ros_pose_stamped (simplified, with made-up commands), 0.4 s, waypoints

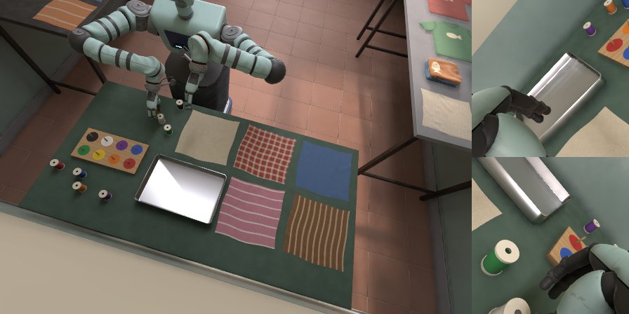R 507 -19 859, 1 -1 -100, 100 3 1, 27, tips 12 20 105, 18 59 105, 3 60 106. L 486 161 1013, 0 0 -100, -100 0 0, 81, tips 13 10 103, 18 -89 104, 3 -89 105. Base. Camera 1029 430 1754, -42 -4 -91, -26 96 8
right_pose: {position: {x: 0.5067, y: -0.0193, z: 0.8593}, orientation: {x: 0.696, y: 0.718, z: 0.001, w: 0.005}}
right_gripper: {position: 0.0269}
right_thumb: {thumb_x: 0.0122, thumb_y: 0.0199, thumb_z: 0.1047}
right_index: {index_x: 0.0178, index_y: 0.0592, index_z: 0.1055}
right_middle: {middle_x: 0.0035, middle_y: 0.0597, middle_z: 0.1056}
left_pose: {position: {x: 0.4858, y: 0.1614, z: 1.0132}, orientation: {x: 0.707, y: -0.707, z: 0.000, w: 0.001}}
left_gripper: {position: 0.0806}
left_thumb: {thumb_x: 0.0127, thumb_y: 0.0103, thumb_z: 0.1033}
left_index: {index_x: 0.0178, index_y: -0.0890, index_z: 0.1043}
left_middle: {middle_x: 0.0034, middle_y: -0.0895, middle_z: 0.1053}
base: {forward: 0.0000, left: 0.0000, turn_left: 0.000}

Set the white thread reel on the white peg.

right_pose: {position: {x: 0.4968, y: -0.0136, z: 0.8545}, orientation: {x: 0.705, y: 0.709, z: -0.001, w: 0.003}}
right_gripper: {position: 0.0492}
right_thumb: {thumb_x: 0.0132, thumb_y: 0.0080, thumb_z: 0.1047}
right_index: {index_x: 0.0178, index_y: 0.0711, index_z: 0.1055}
right_middle: {middle_x: 0.0034, middle_y: 0.0709, middle_z: 0.1056}
left_pose: {position: {x: 0.4855, y: 0.1604, z: 1.0136}, orientation: {x: 0.707, y: -0.707, z: 0.000, w: 0.001}}
base: {forward: -0.0004, left: 0.0001, turn_left: 0.000}
